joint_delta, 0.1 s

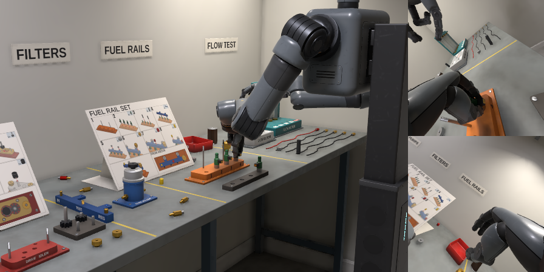R joints -13 44 -19 120 -17 -21 55, 551 -239 234, 61 14 -78, 76 17 63, 40, tips 17 18 123, 26 75 125, 6 75 125, -13 40 67. L joints 27 13 -51 87 39 -53 -20, 509 -100 63, 6 -4 -100, -31 95 -5, 13, tips 16 -31 123, 25 -59 125, 6 -63 126, -13 -42 56. Torso joints 827. Base. Camera -555 1482 544, 60 -77 -21, -79 -61 0

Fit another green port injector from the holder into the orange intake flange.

R501499499499500500500499t500500500i500500500m500500500r500500500 L500501501501501500499502t500501499i500499499m500499499r500500500 B500500500
